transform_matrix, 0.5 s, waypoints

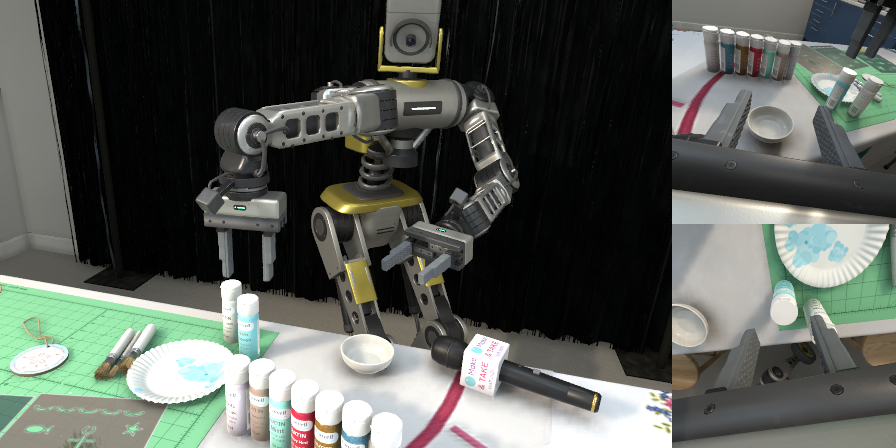R 428 -571 153, 0 0 -100, -63 -78 0, 52. L 503 -328 136, 30 -94 -17, -95 -31 0, 63. Camera 1096 -808 481, -81 47 -34, 49 87 3
right matrix: 0.777 -0.630 0.002 0.428 -0.630 -0.777 0.003 -0.571 -0.001 -0.003 -1.000 0.153; gripper: 0.052
left matrix: 0.049 -0.952 0.302 0.503 -0.166 -0.306 -0.937 -0.328 0.985 -0.004 -0.174 0.136; gripper: 0.063

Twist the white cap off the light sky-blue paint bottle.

right matrix: 0.777 -0.630 0.001 0.432 -0.630 -0.777 0.003 -0.576 -0.001 -0.003 -1.000 0.100
left matrix: 0.050 -0.952 0.302 0.503 -0.166 -0.306 -0.937 -0.328 0.985 -0.004 -0.174 0.136
